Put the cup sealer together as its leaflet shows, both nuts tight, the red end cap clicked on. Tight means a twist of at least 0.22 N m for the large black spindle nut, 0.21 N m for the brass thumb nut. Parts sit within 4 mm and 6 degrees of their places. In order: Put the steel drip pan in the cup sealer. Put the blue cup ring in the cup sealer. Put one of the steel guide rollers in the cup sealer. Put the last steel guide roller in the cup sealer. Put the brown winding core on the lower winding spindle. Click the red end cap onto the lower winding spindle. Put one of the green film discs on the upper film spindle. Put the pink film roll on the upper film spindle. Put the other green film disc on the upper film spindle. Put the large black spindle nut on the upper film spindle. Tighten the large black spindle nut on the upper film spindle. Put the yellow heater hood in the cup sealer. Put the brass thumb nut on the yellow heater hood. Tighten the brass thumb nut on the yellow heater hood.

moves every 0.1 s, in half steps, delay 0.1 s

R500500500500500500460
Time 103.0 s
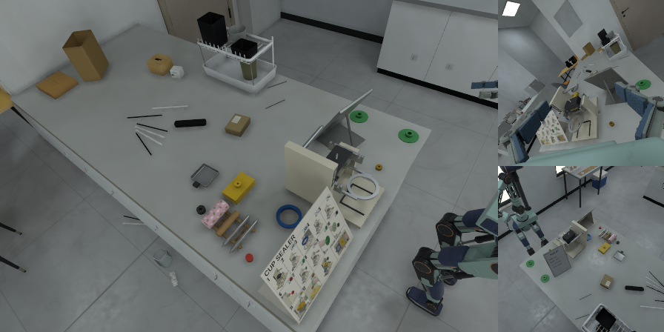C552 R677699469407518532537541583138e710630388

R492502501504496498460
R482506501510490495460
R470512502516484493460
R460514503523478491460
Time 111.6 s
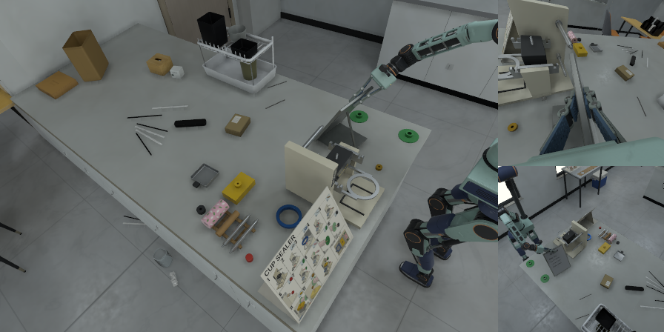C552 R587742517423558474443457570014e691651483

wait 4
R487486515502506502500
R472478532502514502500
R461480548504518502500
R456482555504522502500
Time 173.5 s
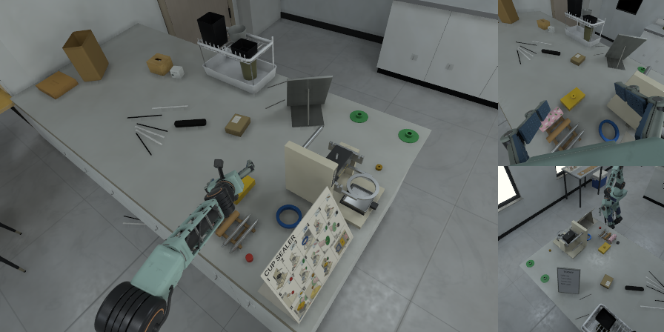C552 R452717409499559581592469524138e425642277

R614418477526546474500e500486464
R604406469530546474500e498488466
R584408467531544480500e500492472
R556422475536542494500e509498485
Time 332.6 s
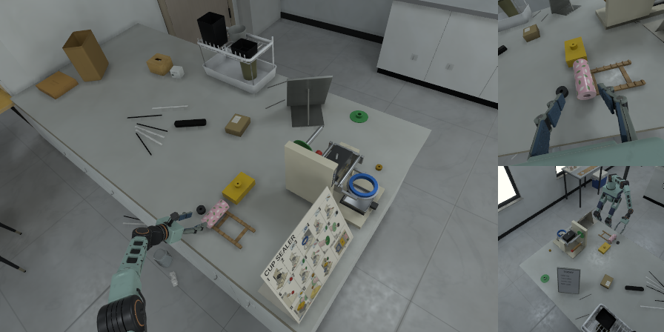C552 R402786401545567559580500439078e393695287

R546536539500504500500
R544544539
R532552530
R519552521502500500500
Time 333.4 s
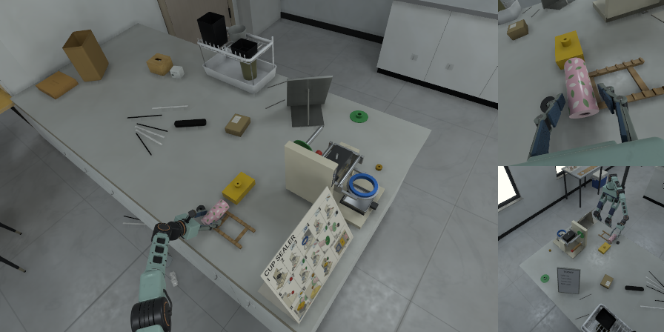C552 R414802411547567558578500437078e400721292

hold
R500500500500500500464
hold
hold
hold
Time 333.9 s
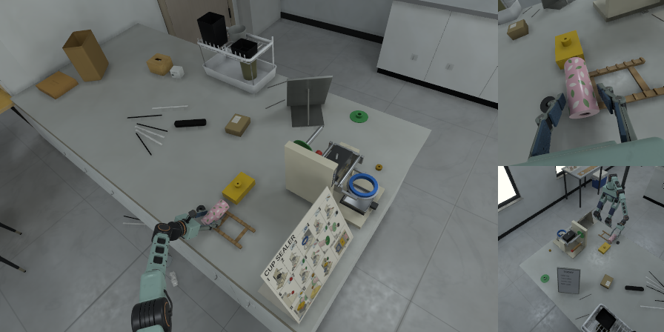C552 R414803411547567558578500437070e401721292

hold
hold
hold
hold
R500472500
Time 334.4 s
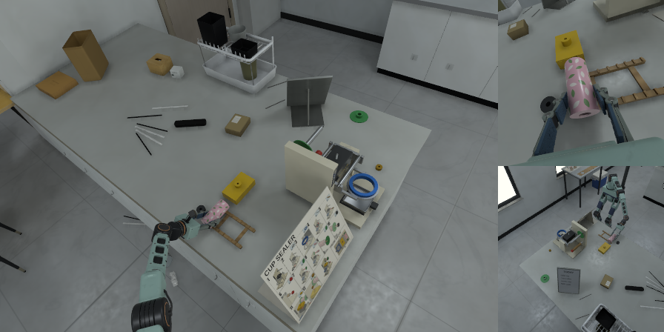C552 R414803411547567558578500437057e400721292

R500442500
R500412500502496498500
R496406496502492498500e495404490
R489404491504484494500
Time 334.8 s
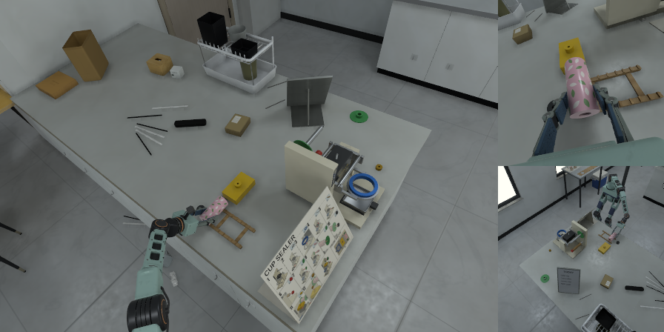C552 R414792411546567559579500438057e401711292

R481408487507474490500
R479418483507468488500
R479424483507466488500
R479426485509468489500
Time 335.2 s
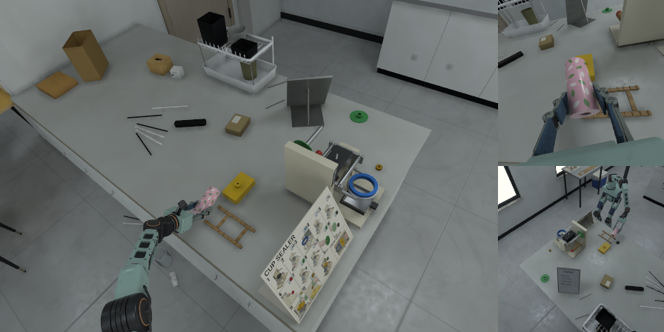C552 R410773409538561570589498454057e399687285

R481424487509468487500
R483424487509470487500
R487428487509472489500
R489426487507470490500e542440467
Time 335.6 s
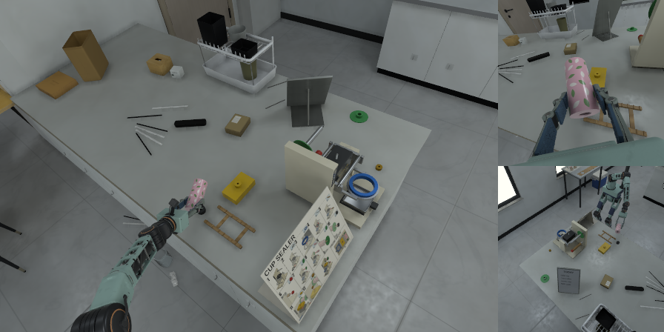C552 R406757406524554581597491477057e394671276

R489418487509468489500e582436471
R489410487511466489500e590440470
R479410487511464489500e588448467
R481412489509464489500e588460469
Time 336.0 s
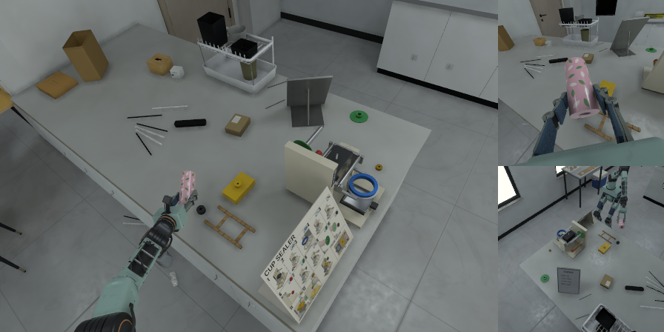C552 R404742403510548587599485497057e407658268

R483414489509464489500e590468470
R485418489511464489500e592478472
R485422489513464489500e596490476
R485432489511466489500
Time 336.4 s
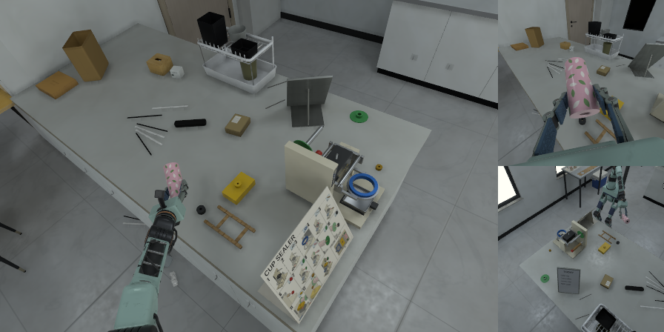C552 R399722399487542590593474525057e425651261

R485436489511464489500
R485448491511464489500
R488458493513466491500
R490470493510472495500
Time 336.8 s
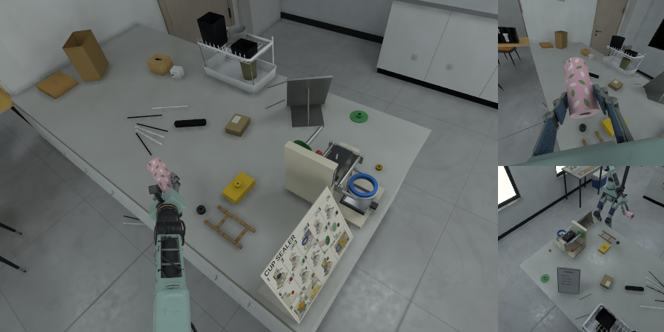C552 R395710396468539586581464547057e445652258

R496478496508482497500
R498486498506490498500
hold
hold
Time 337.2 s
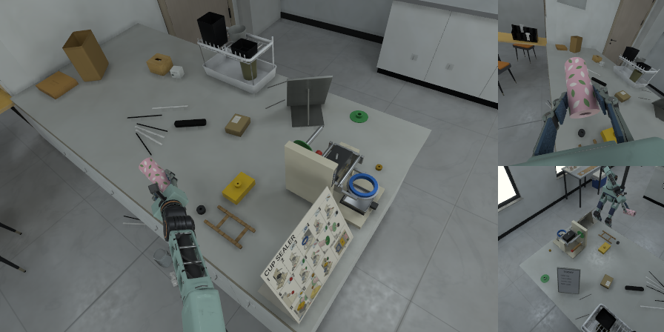C552 R394706395456536582571458556057e457659259

hold
hold
B501499500
B503496500
R500498500502498500500 B506493500
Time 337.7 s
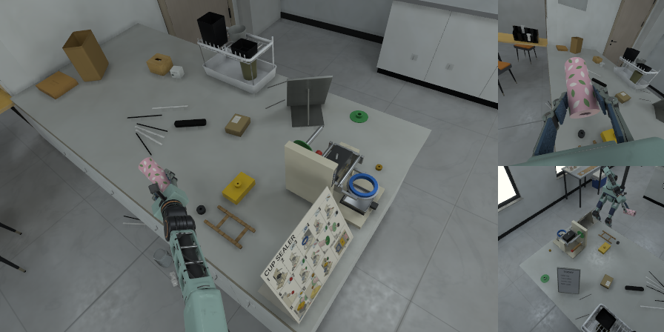C552 R394706395456536582571458556057e458659259

B508490500
B510487500
R500496498 B513484500
B516482500
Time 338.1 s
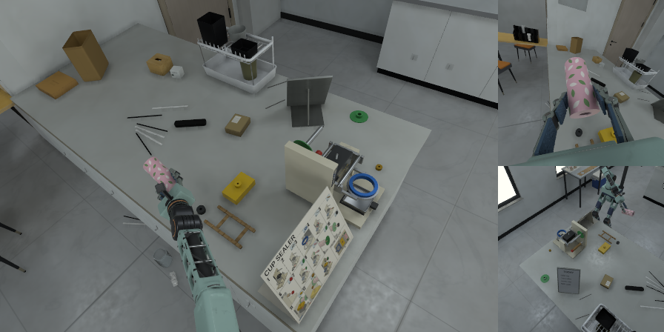C552 R398706396455536582570457557057e464660259

B518479500
B519477500
B521474500
B524471500
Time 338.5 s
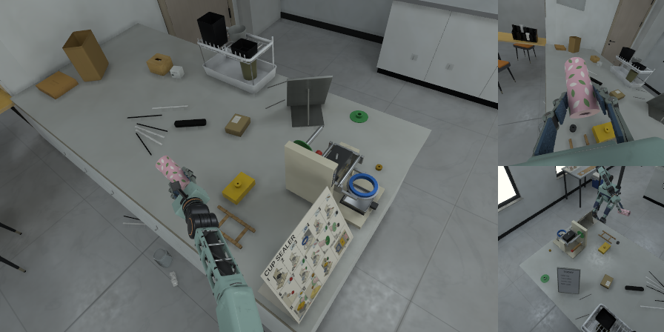C552 R411706396455536582570457557057e476660260

B525469500
B527468500
B528466500
B529465500
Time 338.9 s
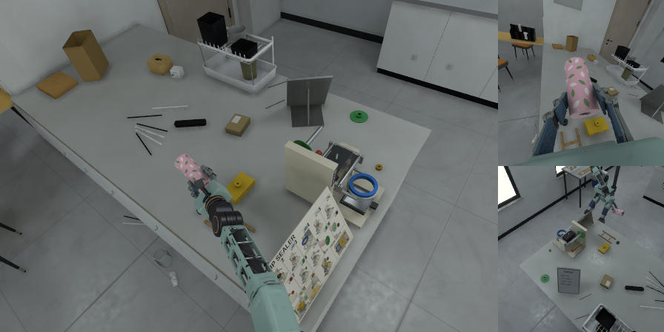C552 R426706396455536582570457557057e493660260

B531463500
B531462500
B532461501
B532461501
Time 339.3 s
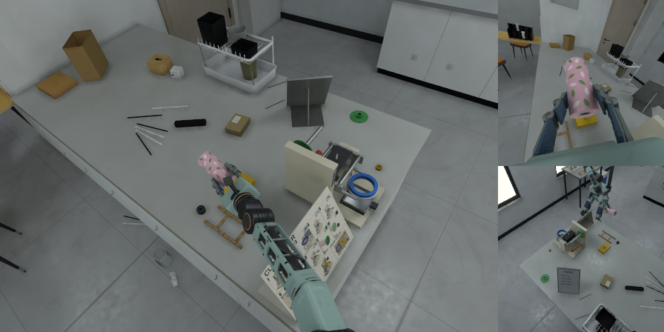C552 R446705397455536582570457557057e514660261

B532462500
B533461500
B532462500
B532461500
